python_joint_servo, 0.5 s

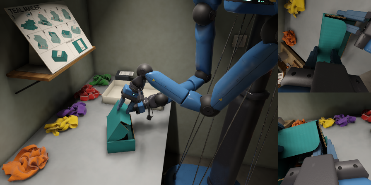R joints -15 -18 102 -67 -29 75, 518 -202 931, 94 -22 -28, -24 -97 -4, 17. L joints -42 21 94 -15 -91 -61, 533 -109 998, 46 -7 -88, -87 14 -47, 40. Torso joints 756. Base. Camera 703 695 1548, -26 -84 -48, -96 29 1
right.servo_j([-0.262, -0.307, 1.774, -1.177, -0.511, 1.311])
right.gripper.move(0.017)
left.servo_j([-0.725, 0.366, 1.644, -0.259, -1.592, -1.064])
left.gripper.move(0.040)
torso.move(0.756)
base.move(0.000, 0.000, 0.000)

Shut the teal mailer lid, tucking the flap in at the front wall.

right.servo_j([-0.064, -0.425, 2.007, -0.373, -0.461, 0.419])
right.gripper.move(0.037)
left.servo_j([-0.722, 0.360, 1.652, -0.255, -1.592, -1.058])
